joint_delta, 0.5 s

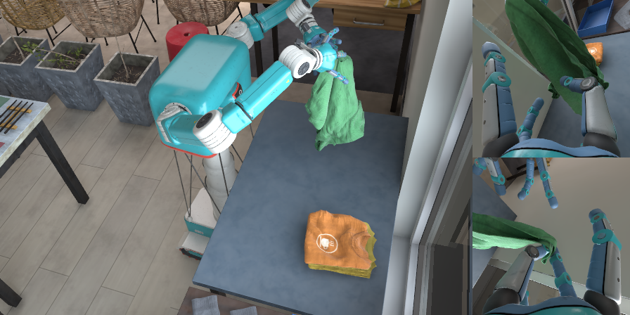R joints 116 54 -71 80 127 -46 45, 532 -9 545, 38 83 -41, 84 -13 53, 0, tips 0 -6 125, 75 0 122, 0 4 127, -81 0 120. L joints 97 68 -52 122 -105 57 -30, 470 82 451, 68 -60 -42, -59 -79 16, 40, tips 0 27 123, 90 0 114, 0 -27 123, -96 0 108. Torso joints 412. Base. Camera 791 -1125 1369, -35 57 -74, 91 41 -12

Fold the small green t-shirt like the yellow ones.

Rt500535468i500500500m500449446r496500497 L500500500500500500500499t500500500i505500495m500499500r500500501 B500500500
